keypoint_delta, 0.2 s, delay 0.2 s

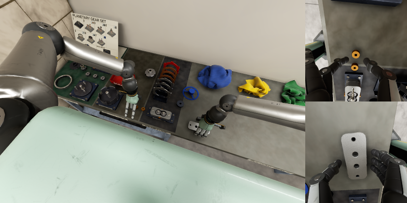R 303 751 209, 0 100 1, -32 1 -95, 74, tips 0 -46 145, 23 45 147, 0 45 146, -23 45 147. L -117 722 360, 0 100 0, 32 0 95, 36, tips 0 27 145, 23 -102 129, 0 -26 146, -23 -103 129. Base. Head 19 62. Camera 1636, 0 88 47, 100 0 0

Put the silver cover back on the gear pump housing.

R501504499501500504500500495t500500500i500500500m500501500r500500500 L500500500501500504498500496t500499500i500500500m500500500r500500500 B500500500
